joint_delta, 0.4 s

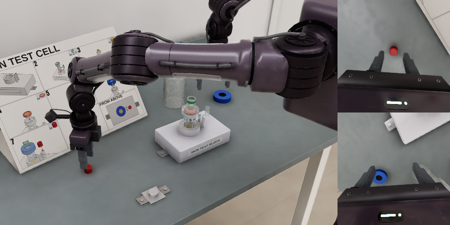R joints 106 32 -128 100 -58 9 16, 479 -166 121, 0 0 -100, 64 77 0, 90. L joints 89 33 -126 60 -57 16 -27, 585 322 48, 0 0 -100, 52 -85 0, 45. Torso joints 893. Base. Camera -165 915 844, 51 -66 -56, -78 -63 3

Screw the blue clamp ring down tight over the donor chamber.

R418608526421494459106500 L503502500503498500500500 T498 B500500500
